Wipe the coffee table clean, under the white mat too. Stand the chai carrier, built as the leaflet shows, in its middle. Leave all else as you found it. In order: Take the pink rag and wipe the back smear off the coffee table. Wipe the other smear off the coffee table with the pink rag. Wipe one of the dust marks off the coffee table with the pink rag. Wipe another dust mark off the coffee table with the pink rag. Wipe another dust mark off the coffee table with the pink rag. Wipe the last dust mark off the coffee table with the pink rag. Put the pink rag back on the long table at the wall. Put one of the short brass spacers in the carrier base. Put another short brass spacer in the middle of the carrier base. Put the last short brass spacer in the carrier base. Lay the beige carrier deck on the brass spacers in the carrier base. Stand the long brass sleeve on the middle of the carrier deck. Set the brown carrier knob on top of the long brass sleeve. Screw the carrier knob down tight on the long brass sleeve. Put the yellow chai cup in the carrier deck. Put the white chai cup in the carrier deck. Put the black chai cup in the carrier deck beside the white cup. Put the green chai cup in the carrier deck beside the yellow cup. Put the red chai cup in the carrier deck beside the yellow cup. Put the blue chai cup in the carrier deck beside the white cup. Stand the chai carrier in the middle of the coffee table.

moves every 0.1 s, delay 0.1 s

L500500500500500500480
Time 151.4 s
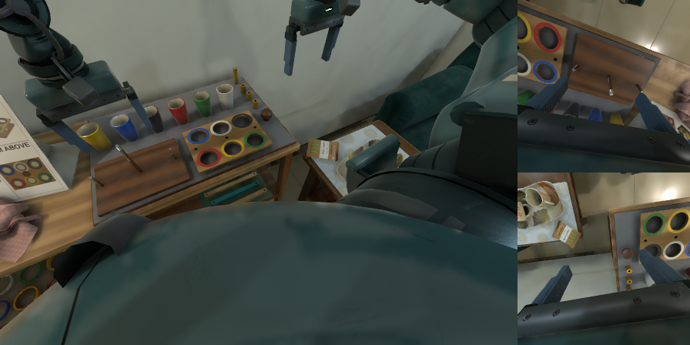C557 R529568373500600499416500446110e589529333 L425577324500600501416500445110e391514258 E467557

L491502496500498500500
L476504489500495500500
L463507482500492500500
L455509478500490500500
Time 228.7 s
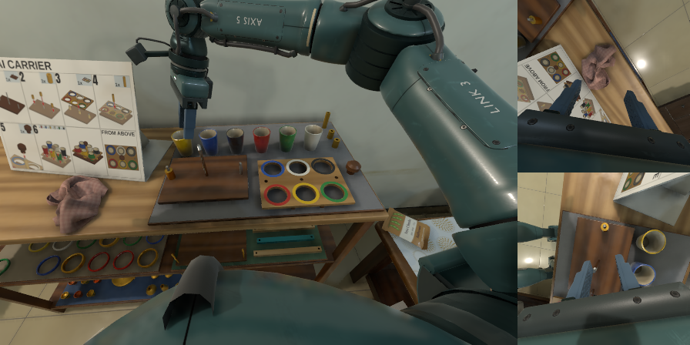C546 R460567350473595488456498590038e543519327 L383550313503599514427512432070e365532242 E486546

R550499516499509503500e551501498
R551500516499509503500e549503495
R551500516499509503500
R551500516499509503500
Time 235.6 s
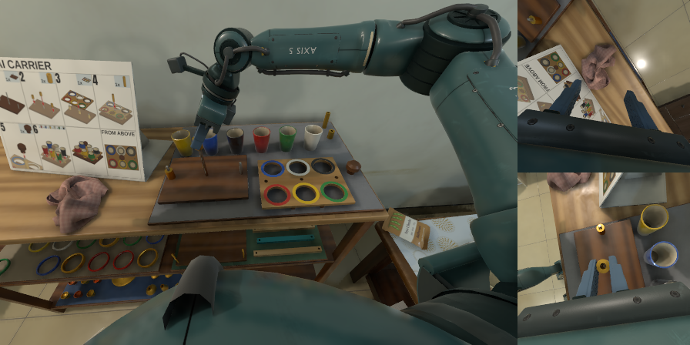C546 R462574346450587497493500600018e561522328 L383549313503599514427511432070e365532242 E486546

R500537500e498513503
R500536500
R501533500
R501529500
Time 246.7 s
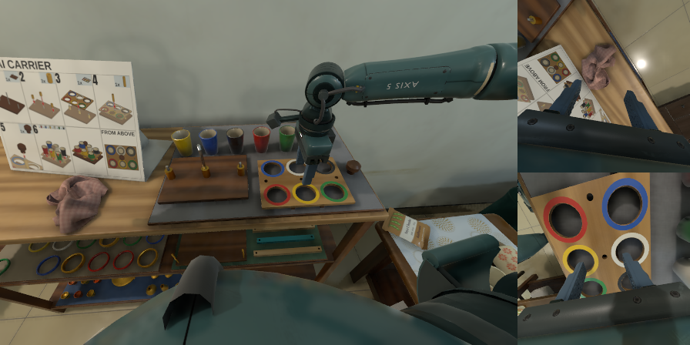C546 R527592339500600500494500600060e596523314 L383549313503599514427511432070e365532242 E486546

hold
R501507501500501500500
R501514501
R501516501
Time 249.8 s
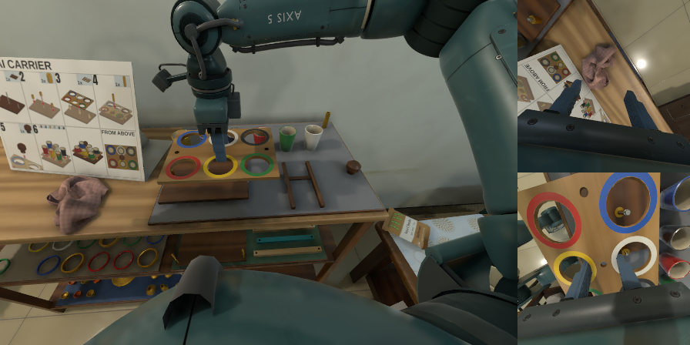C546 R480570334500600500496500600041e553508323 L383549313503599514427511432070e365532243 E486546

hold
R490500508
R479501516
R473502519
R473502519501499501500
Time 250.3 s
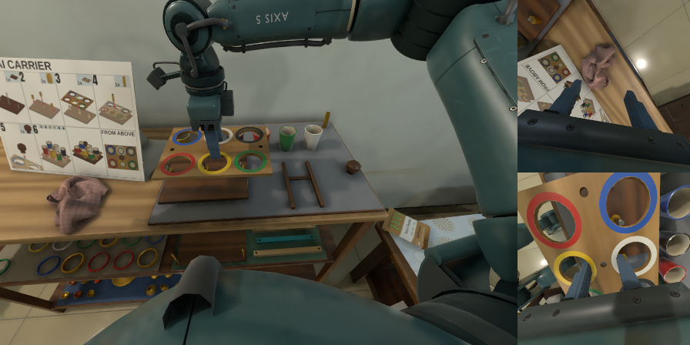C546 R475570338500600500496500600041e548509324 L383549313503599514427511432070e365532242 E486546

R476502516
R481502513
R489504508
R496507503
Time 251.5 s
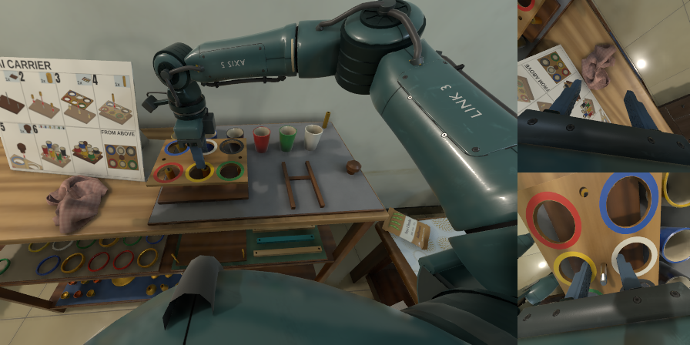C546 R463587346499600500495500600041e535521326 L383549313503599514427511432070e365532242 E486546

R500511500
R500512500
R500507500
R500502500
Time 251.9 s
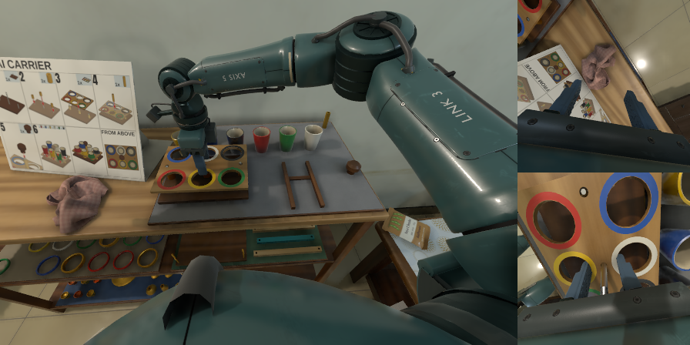C546 R463592346499600500495499600041e534523326 L383549313503599514427511432070e365532242 E486546

hold
hold
R500501500500500500519
hold
hold
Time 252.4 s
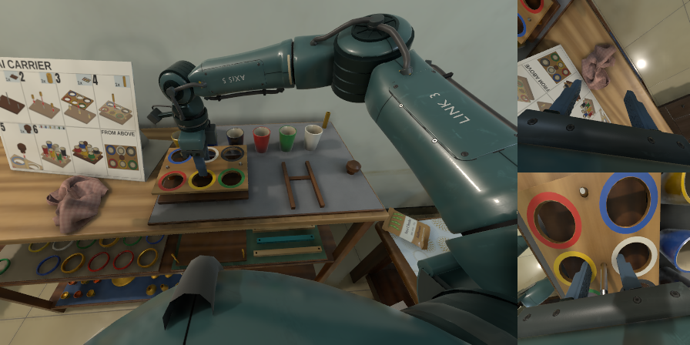C546 R463593346500600500495500600047e534524326 L383549313503599514427511432070e365532242 E486546

hold
hold
hold
R501492501
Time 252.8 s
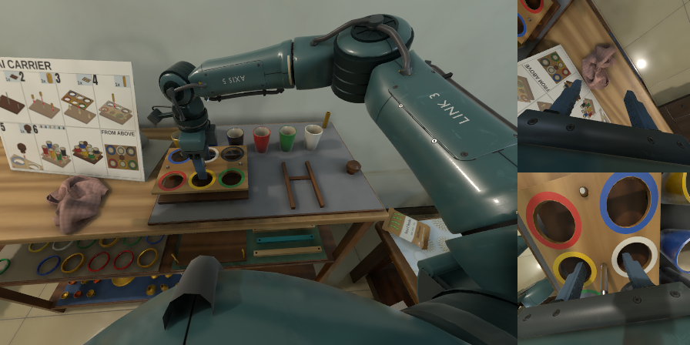C546 R463593346500600501495499600060e534524326 L383549313503599514427511432070e365532242 E486546

R503477502e504486497
R510470506501497500476e509482497
R519473513501493499500
R529482520501488498500
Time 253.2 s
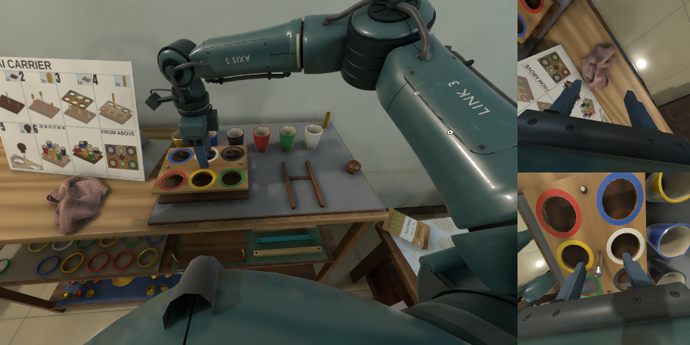C546 R467583348500600502491498600055e536519326 L383549313503599514427512432070e365532243 E486546

R538492525502485498500
R543498528502483498500
R544500529502483497500
R543500529502484497500
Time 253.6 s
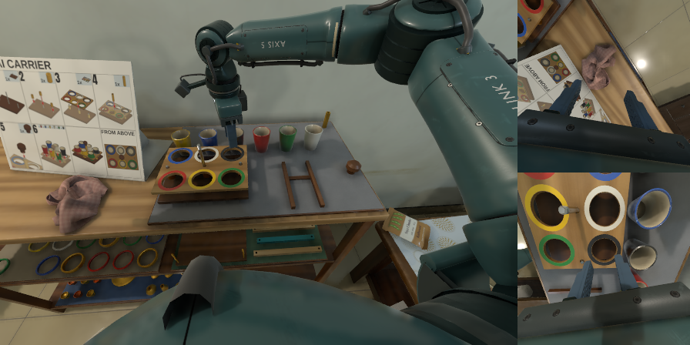C546 R484580359502600504468497595036e549517327 L383549313503599514427512432070e365532243 E486546

R543500529502483497500
R543500529502483497500
R544500529502483497500e524501498
R543500529502483497500
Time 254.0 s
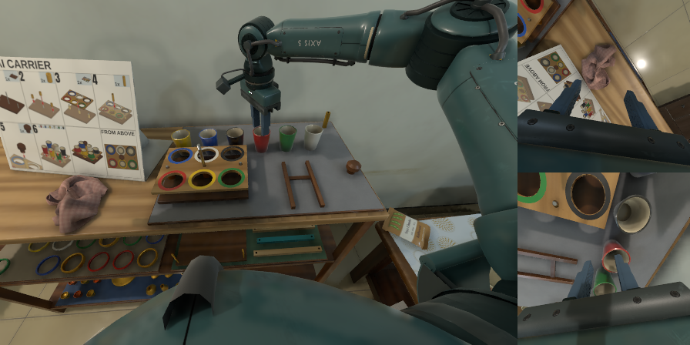C546 R503580372504600507445496583036e561519327 L383549313503599514427512432070e365532243 E486546

R543499530503483497500
R543500529502484497500
R543500529502483497500
R543500529502483497500
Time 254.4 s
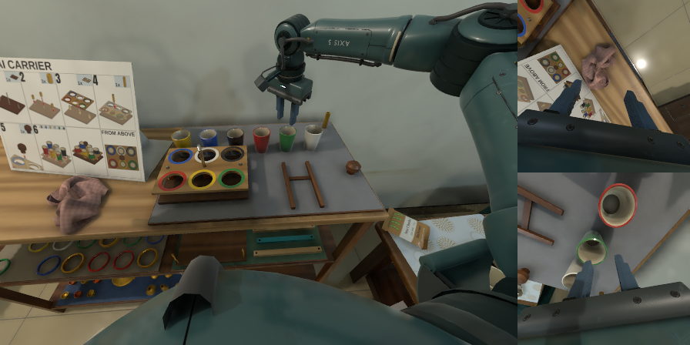C546 R523580385506599512425496567036e571521325 L383550313503599514427511432070e365532242 E486546

R543500529502483498500
R544500530502483498500
R542500529503483497500
R542499529503483497500
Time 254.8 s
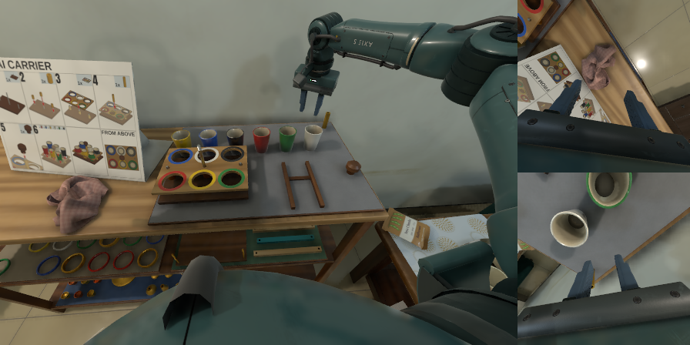C546 R544580399505598517409497542036e577526324 L383550313503599514427511432070e365532242 E486546

R542499529502483497500
R537505524502486497500
R525513516502490498500
R513513509501494499500
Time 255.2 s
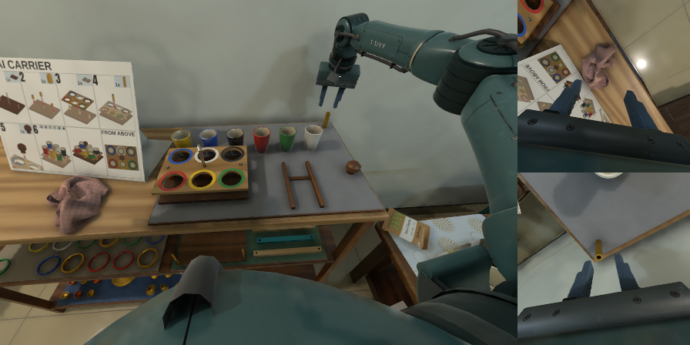C546 R559582408504598520403499524036e577529325 L383550313503599514427511432070e365532242 E486546

R504506504
hold
hold
R500500500
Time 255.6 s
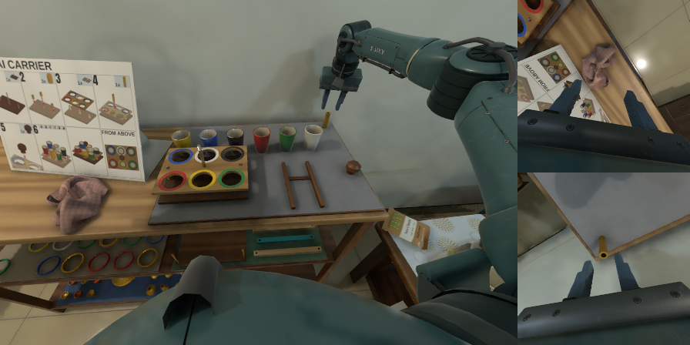C546 R561584410504598520402500520036e576531326 L383550313503599514427511432070e365532242 E486546

R500507500
R499519500
R499527500
R499529500
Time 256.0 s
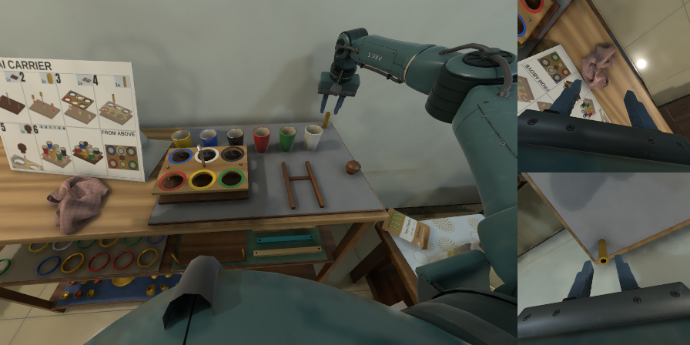C546 R561590410504598520402500520036e576533326 L383550313503599514427511432070e365532242 E486546

R500521500500499499464
R500511500
R499504499500500500500
hold
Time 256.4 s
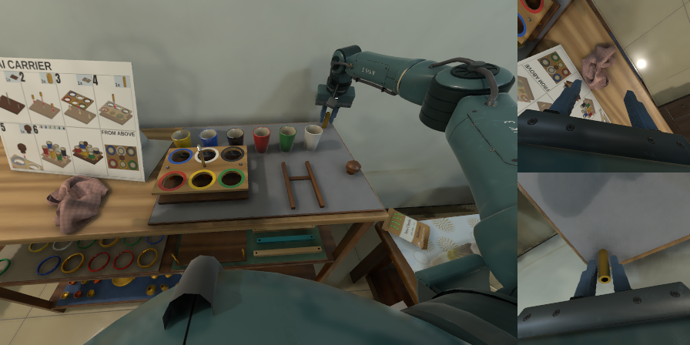C546 R561597410505598520402501520018e576537326 L383550313503599514427511432070e365532242 E486546

R500500500
hold
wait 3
R499484499
R495468497e501481498
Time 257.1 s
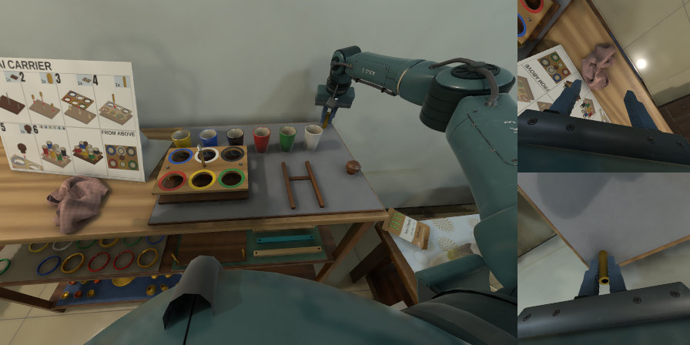C546 R561597410504598520402500520014e576537326 L383550313503599514427511432070e365532242 E486546

R482462489500499500500
R469467481500497500500
R461478475500497500500
R456487472499497500500
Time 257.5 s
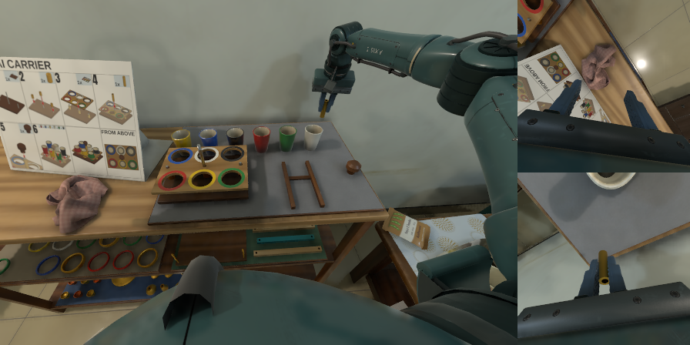C546 R553583405504598521402500518014e578528324 L383549313503599514427511432070e365532243 E486546

R454491471499496501500
R453492471500496501500
R454492471500497500500
R453491471500496500500e486488502
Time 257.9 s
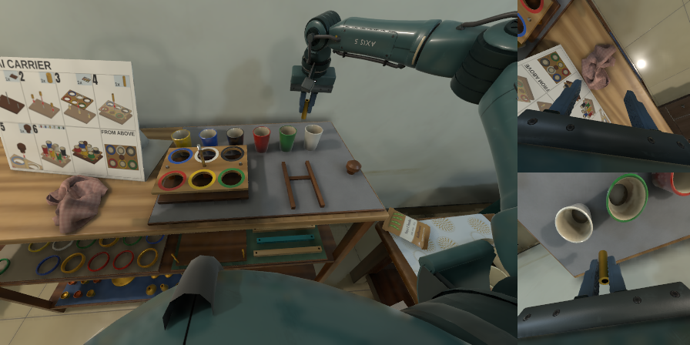C546 R530578391503598521401500512014e577522324 L383549313503599514427511432070e365532243 E486546

R453492471499496501500e483488502
R454492471499497501500
R454492471500496500500
R454491471500496500500
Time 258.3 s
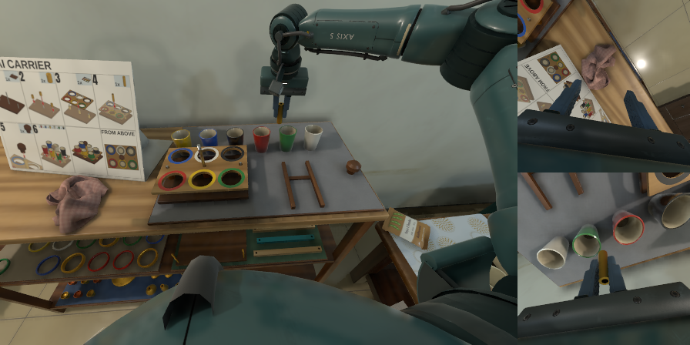C546 R512574380502598521400500507014e571518324 L383549313503599514427511432070e365532243 E486546

R454492471499496500500
R454492471500497500500
R454492471500497500500
R455492471500496501500e467490498
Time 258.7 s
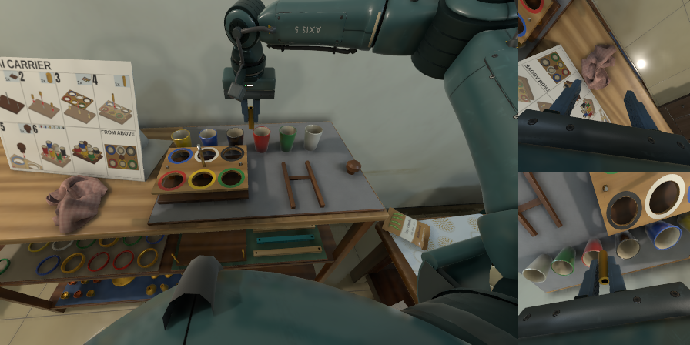C546 R492571367501598521400501502014e559515325 L383549313503599514427511432070e365532242 E486546

R454492471500496501500
R455491471500496500500
R462493476499497500500
R470495481499498501500
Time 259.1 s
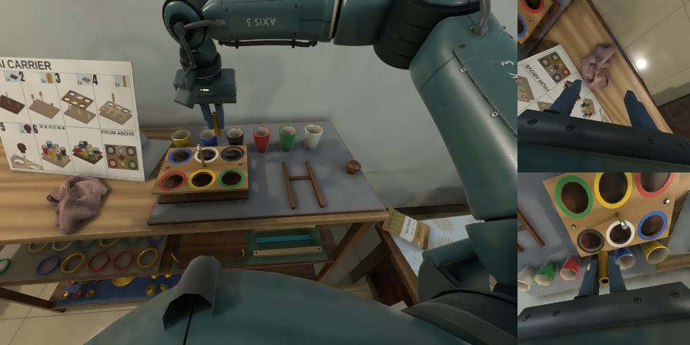C546 R471567355500598521400501496014e543511324 L383549313503599514427511432070e365532243 E486546

R484497490
hold
R500500500
hold
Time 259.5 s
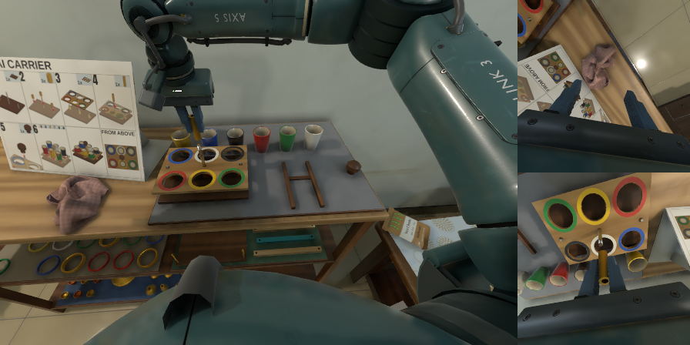C546 R463565350499598520400500494014e536511323 L383549313503599514427511432070e365532243 E486546

R500501499
R501501494
R502503489
R501505492
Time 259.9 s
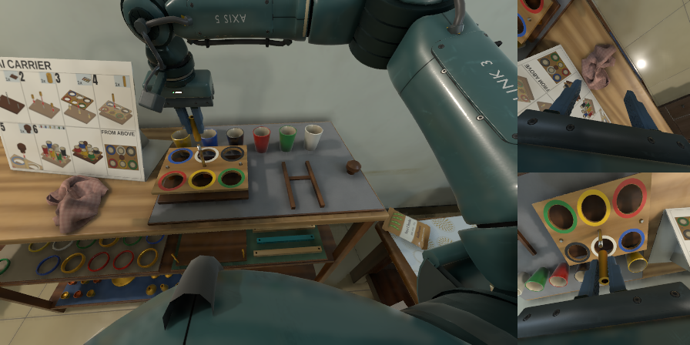C546 R463566349499598520400500494014e537511323 L383549313503599514427511432070e365532242 E486546

R500508497
R500515499
R500521500
R500525501
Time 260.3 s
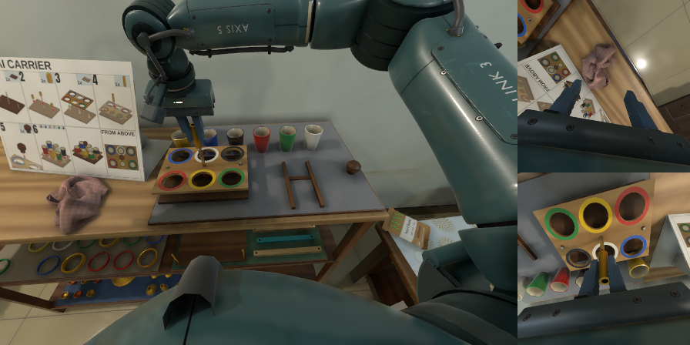C546 R463570346499598520400500494014e537512323 L383549313503599514427511432070e365532242 E486546

R500528500
R500527500501499500500
R500523500
R501513500500500500500e498501500
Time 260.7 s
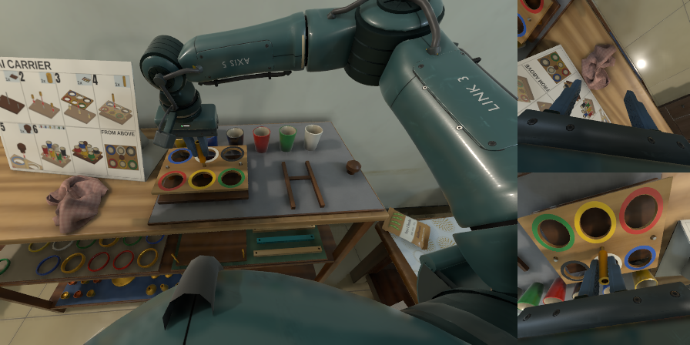C546 R463582347499598521400500494014e537518325 L383549313503599514427511432070e365532242 E486546

Re499498499
R500501500
hold
R500501500500500500516
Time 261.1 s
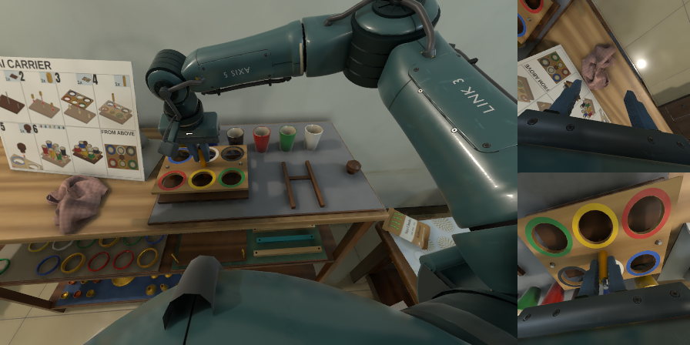C546 R463585347499598521400500494014e537518325 L383549313503599514427511432070e365532243 E486546

hold
hold
hold
R500497500
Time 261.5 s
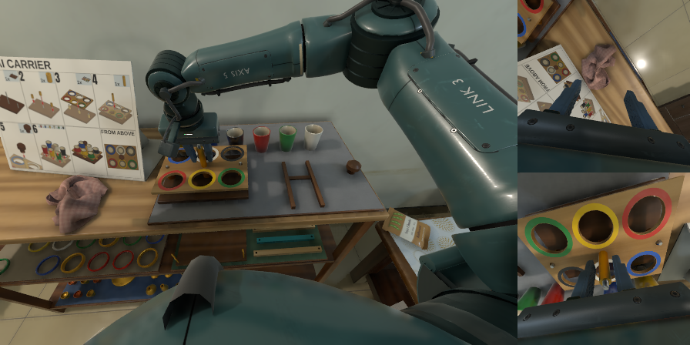C546 R463585347499598521400500494030e537518325 L383549313503599514427511432070e365532243 E486546

R501483500
R503468500500500500528
R512458501
R523457502499499499500
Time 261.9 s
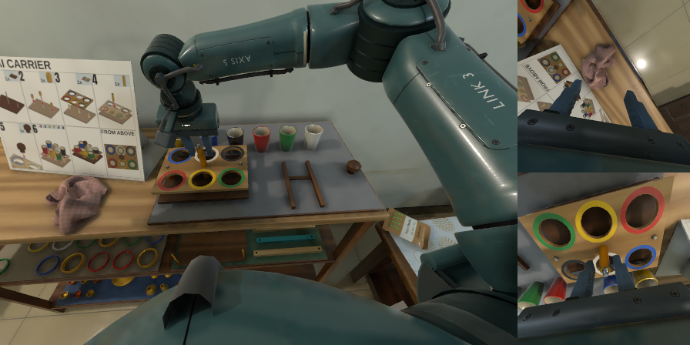C546 R464578346499598521400500494034e538515325 L383549313503599514427511432070e365532243 E486546

R536469502497497499500
R547482502496496499500
R553492503497496499500
R554498503497496499500e551501495
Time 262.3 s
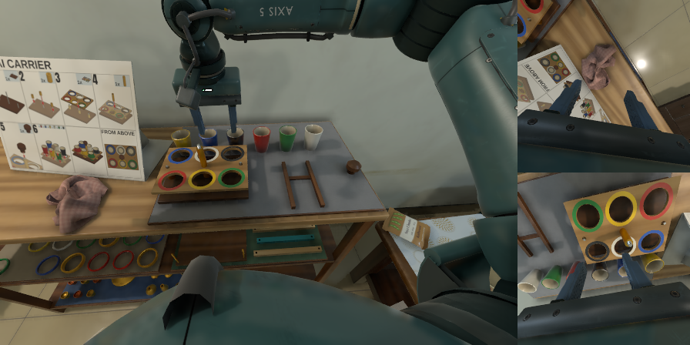C546 R479564347499598518401500490058e553509324 L383549313503599514427512432070e365532243 E486546

R554500503497496499500e549503492
R555501503497496499500e548507490
R555501503496496499500e546509488
R554500503496496499500
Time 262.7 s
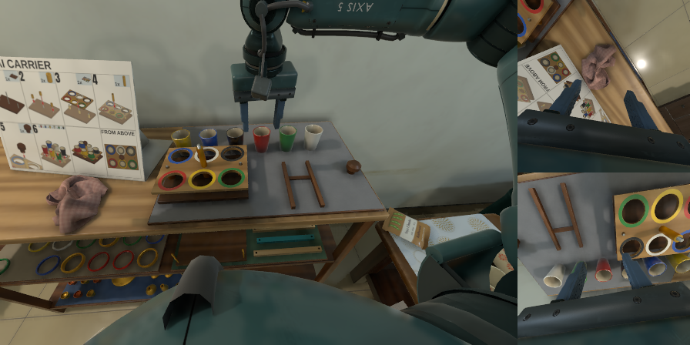C546 R503564348498599514401500483058e576511320 L383549313503599514427512432070e365532243 E486546

R554500503497496498500
R554500503497496498500
R555499503497497499500
R555500503497497499500
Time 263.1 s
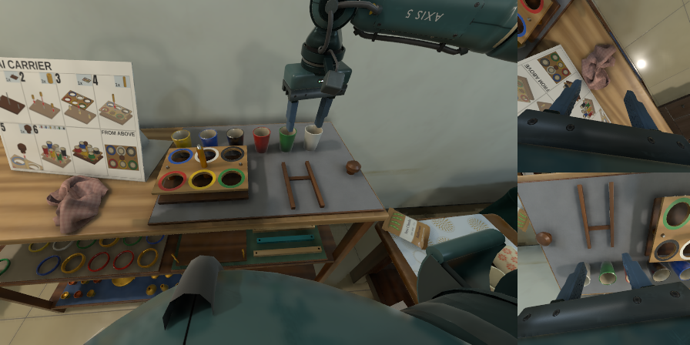C546 R531564349499600507403501476058e599519310 L383550313503599514427512432070e365532242 E486546

R554501503497496498500e529511477
R554504503497496498500e526512477
R550515503497496499500e523516479
R542528502497497499500
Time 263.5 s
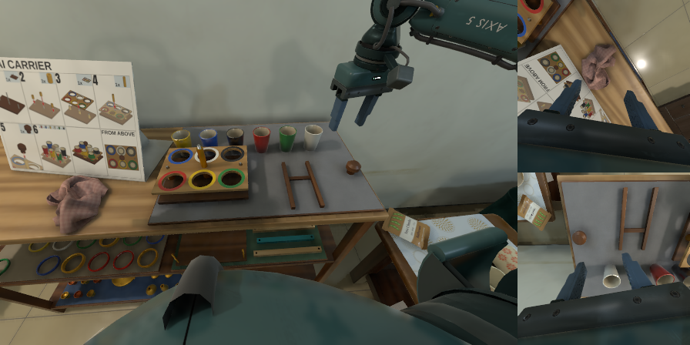C546 R552565350500600503404501471058e609523302 L383550313503599514427512432070e365532242 E486546

R528541502498498499500
R514548501
R505544501
R502535500
